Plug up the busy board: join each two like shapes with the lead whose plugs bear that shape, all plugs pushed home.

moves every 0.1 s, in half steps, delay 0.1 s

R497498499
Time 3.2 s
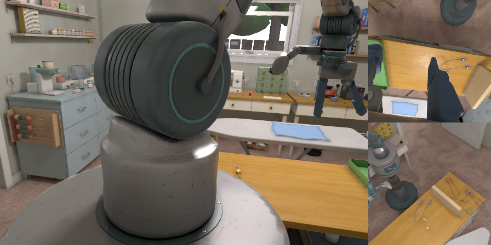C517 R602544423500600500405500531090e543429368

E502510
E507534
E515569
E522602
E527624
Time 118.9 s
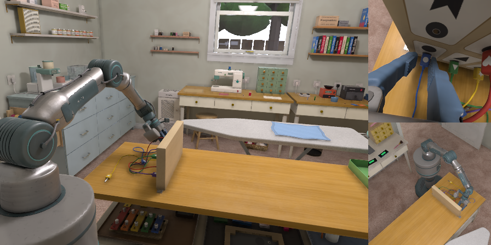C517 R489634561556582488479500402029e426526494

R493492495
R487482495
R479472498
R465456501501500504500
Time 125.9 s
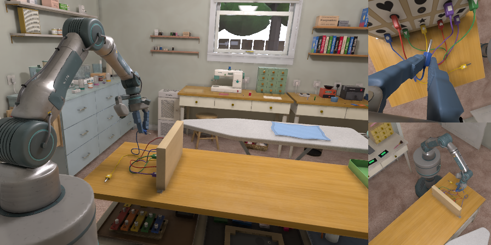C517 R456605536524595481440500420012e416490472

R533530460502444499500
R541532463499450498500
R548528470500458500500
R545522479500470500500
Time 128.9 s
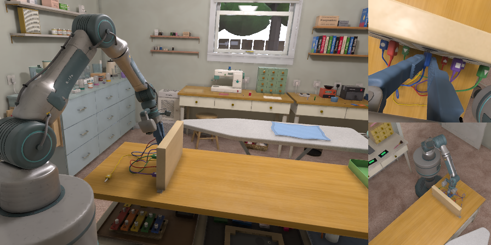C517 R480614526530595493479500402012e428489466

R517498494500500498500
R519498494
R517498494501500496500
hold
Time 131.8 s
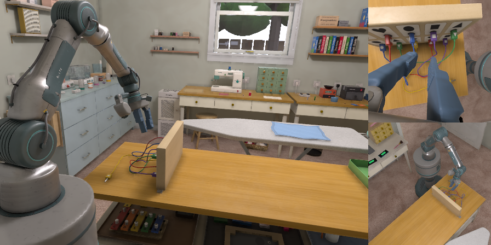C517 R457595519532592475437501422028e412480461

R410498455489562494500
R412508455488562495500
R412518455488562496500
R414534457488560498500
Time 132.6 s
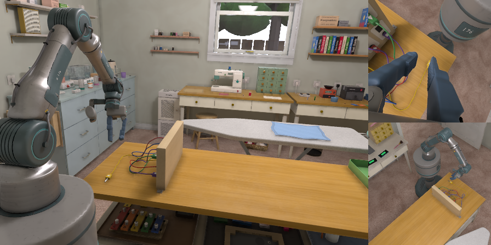C517 R424608504503583445400500494028e409489473

R476598488496528502500
R490576493500514502500
R495552494500506500500
R496528496
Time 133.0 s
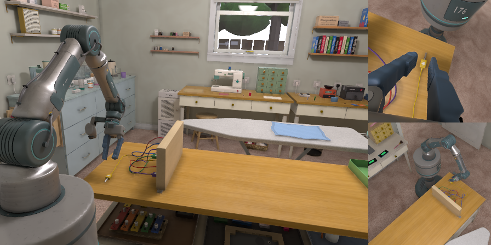C517 R419626502493581442401500511028e411499482

R498512498
hold
R500500498
hold
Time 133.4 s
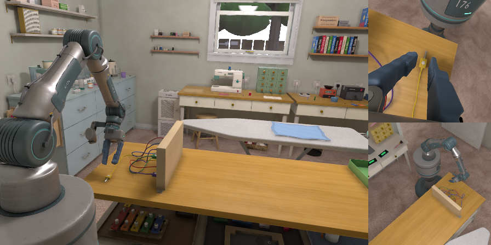C517 R419629502493581442401500512028e412500483

hold
hold
R498512496
R497530494502500500500
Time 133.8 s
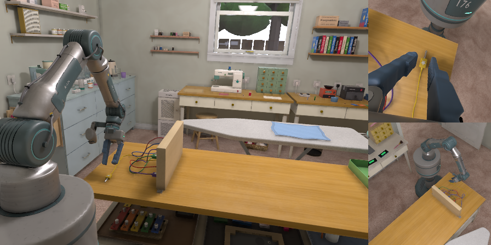C517 R419630502493581442401500512028e412501483

R497548494
R500552496
R500546498
R500534498
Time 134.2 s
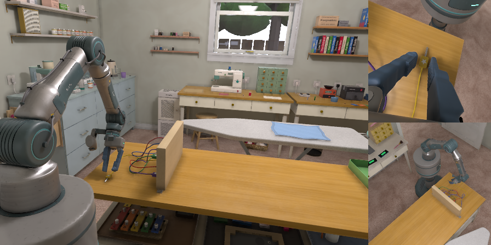C517 R419640501493581442401500512028e413507488

R502520498
R504510498
R504502498
R502498496
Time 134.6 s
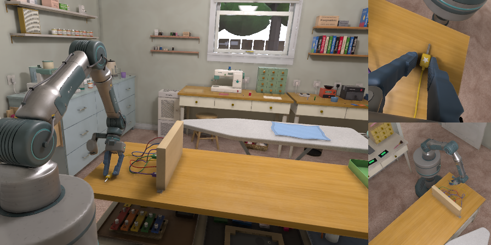C517 R420643501493581442401500512028e413510489

hold
R502498496500498500472
hold
R500498498500500500500
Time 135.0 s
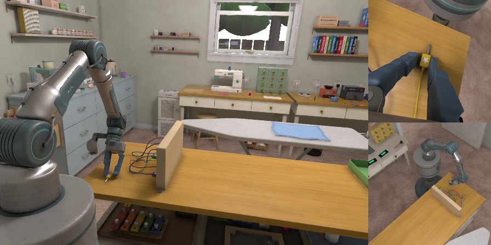C517 R420643501494581442401500511020e413509489

hold
hold
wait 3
R500476498
R500450498
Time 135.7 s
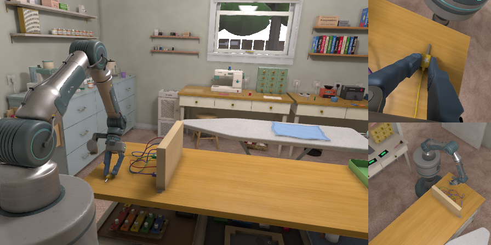C517 R420643501493581442401500511019e413509488

R502418502502494500500
R507396505500488500500
R514378519500478500500
R524372532498468500500
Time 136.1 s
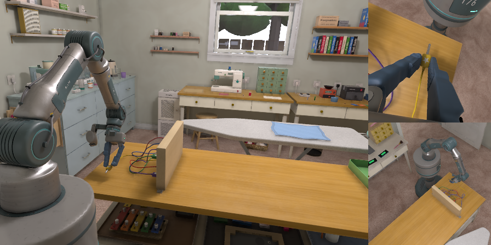C517 R421626502496582443400500506019e411496480

R542384555498456500500
R558404574498446498500
R570436592498440498500
R576464602498436498500
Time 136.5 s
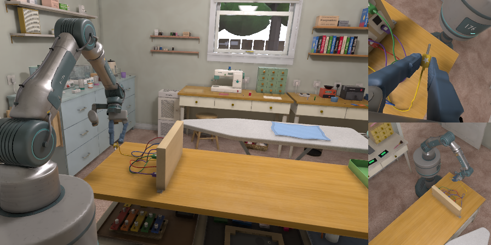C517 R430605514514582444403499475019e408493477

R581488606499434497500
R583502608501434498500
R584512609502434497500
R588520609502434497500
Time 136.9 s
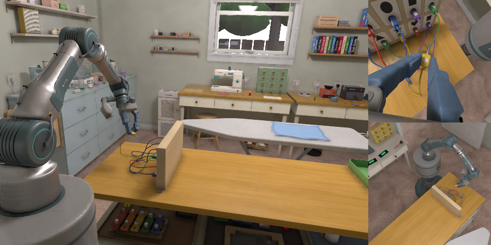C517 R447603536536582455423499436019e409502485

R590524605503434497500
R590526597502434499500
R587526579502440499500
R580524560504448498500
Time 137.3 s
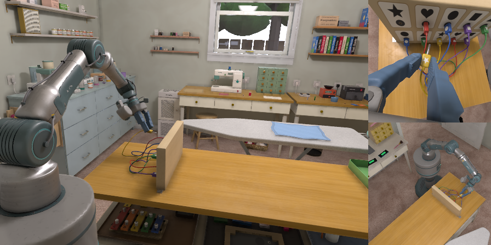C517 R465608556552582475458499409019e414511490

R565520534504462499500
R548514514501476498500
R530510503
R516504499
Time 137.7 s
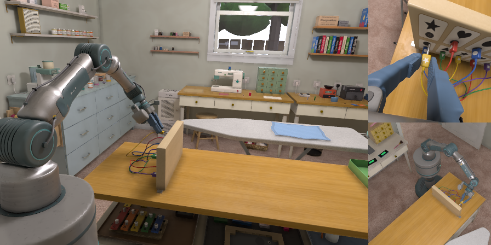C517 R477612563557581488480500402019e418513490

hold
hold
hold
R504498497
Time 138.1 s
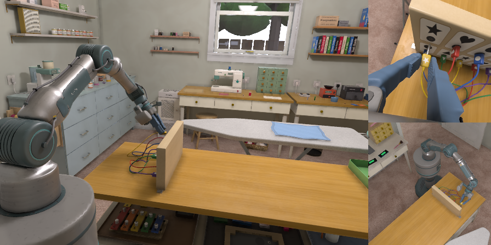C517 R478613563557581488480500402019e419513490

R510498498500498502500
R514498497
R513496495
R513496493
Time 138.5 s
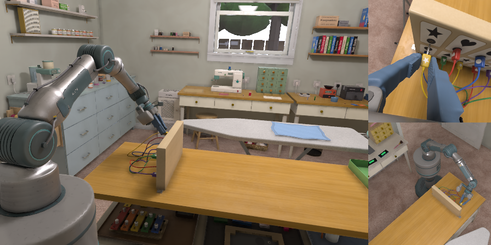C517 R481613563556582489481500402019e420513489

R515496493
R519496492
R521498492502502498500
R525498493
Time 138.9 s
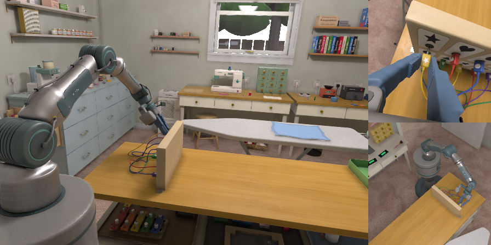C517 R485613562557582489481500402019e422513489

R527498493
R529498492
R527498492500500498500
R525498493
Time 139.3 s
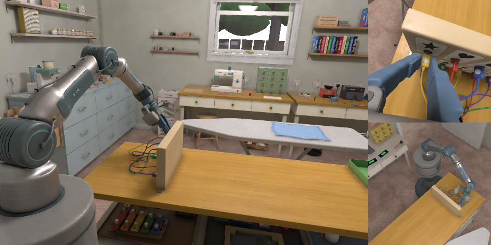C517 R488613561557581489480500402019e424514489

R521498494
hold
R517500494499502496500
hold
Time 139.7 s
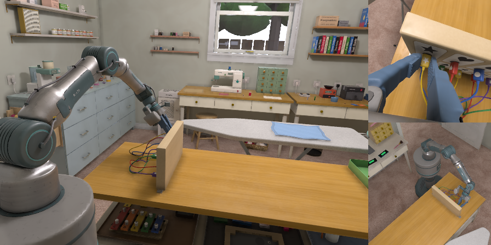C517 R489613561557582489480500402019e425514489

hold
R509498496500500498500
R504496497500500500500
R498496498
R494496499
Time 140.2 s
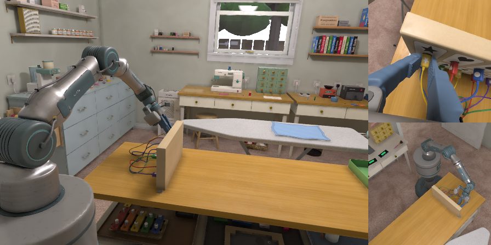C517 R489613561556582488480500402019e425514489

hold
hold
R495496497
R495496497502500500510
R495496497502500500509
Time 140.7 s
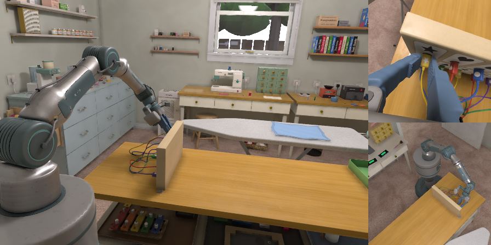C517 R489613561557581488480500402019e424514489

R495496497500500500500
hold
R496496499
R495494497
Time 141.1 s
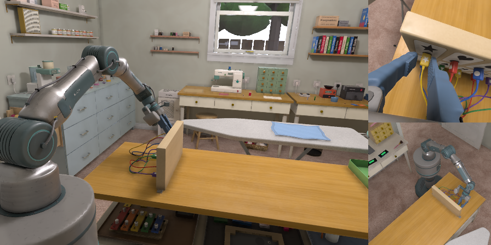C517 R488613561557581489480500402029e424514489

R491488496
R485472495
R477456496
R460438496
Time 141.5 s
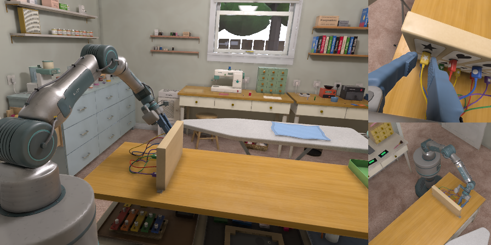C517 R486610561557581489480500402029e422511487

R442426495
R418422490
R403426485
R403438483
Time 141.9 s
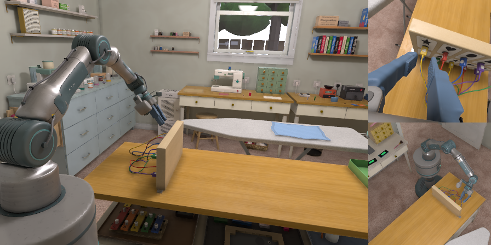C517 R474596560557581489481500402029e414500482

R415450484
R436464488
R455474491
R474486493
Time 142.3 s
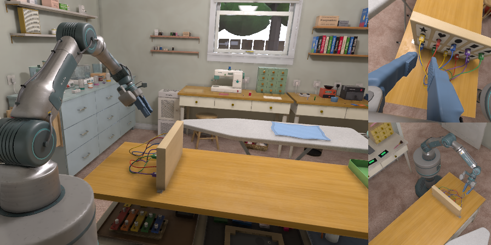C517 R458586558557581489481500402029e407494478

R487492495
hold
hold
hold
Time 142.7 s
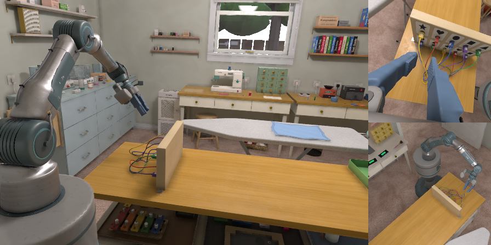C517 R456585557557581489480500402029e406493478

hold
hold
hold
hold
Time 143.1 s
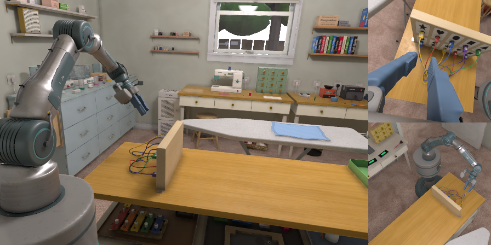C517 R456585557557581489480500402029e406493478

hold
hold
hold
hold
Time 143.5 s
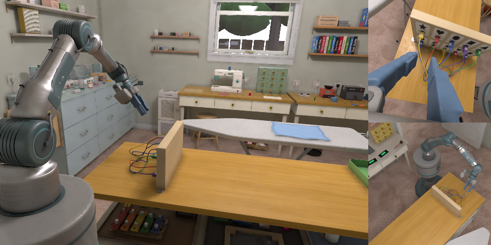C517 R456585557557581489480500402029e406493478

done
